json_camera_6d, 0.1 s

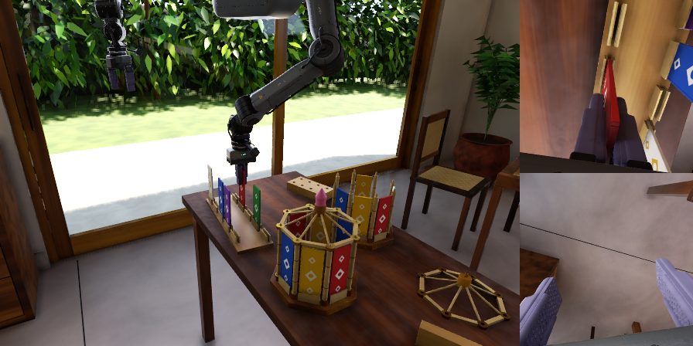R -558 -349 1332, -1 93 38, 84 21 -50, 94. L -66 27 1183, -1 93 38, -92 14 -37, 8. Base. Camera 600, 1 -93 -38
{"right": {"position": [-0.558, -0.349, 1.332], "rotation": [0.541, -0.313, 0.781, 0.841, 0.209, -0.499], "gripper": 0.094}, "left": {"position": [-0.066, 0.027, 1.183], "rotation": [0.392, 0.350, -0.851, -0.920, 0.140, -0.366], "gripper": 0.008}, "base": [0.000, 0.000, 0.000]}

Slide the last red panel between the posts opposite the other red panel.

{"right": {"position": [-0.558, -0.349, 1.332], "rotation": [0.541, -0.313, 0.781, 0.841, 0.209, -0.499], "gripper": 0.094}, "left": {"position": [-0.061, -0.010, 1.166], "rotation": [0.439, 0.342, -0.831, -0.898, 0.158, -0.410], "gripper": 0.000}, "base": [0.000, 0.000, 0.000]}
